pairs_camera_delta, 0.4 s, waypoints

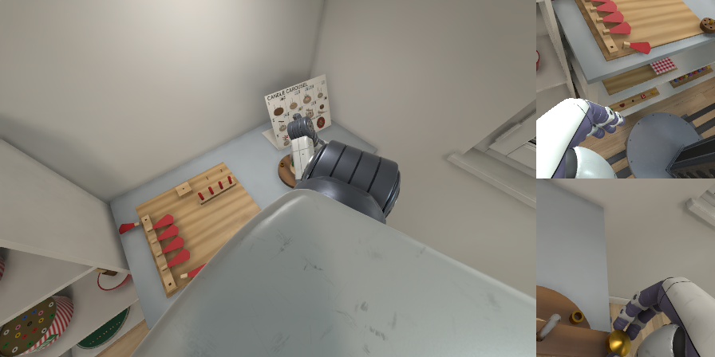R 211 -81 778, 0 57 82, 99 -14 10, 21, tips 16 29 124, 24 65 125, 6 64 125, -10 42 56, -22 42 51. L -262 542 248, 68 42 61, 41 47 -78, 96, tips 15 12 123, 21 -106 124, 4 -106 125, -13 -107 122, -28 -104 102. Base. Head -58 55. Camera 1521, 0 -58 -82

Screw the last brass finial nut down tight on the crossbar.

R: position x=+0 y=+0 z=+0 rotation rx=-0.1 ry=+0.0 rz=-0.1 grip=+7 thumb thumb_x=+0 thumb_y=-5 thumb_z=+0 index index_x=+0 index_y=+5 index_z=+0 middle middle_x=+0 middle_y=+5 middle_z=+0 ring ring_x=+0 ring_y=-1 ring_z=+0 little little_x=+0 little_y=+0 little_z=+0 | L: position x=+0 y=+0 z=+0 | base forward=+0 left=+0 turn_left=+0.0 | head pan=+0.1 tilt=+0.0
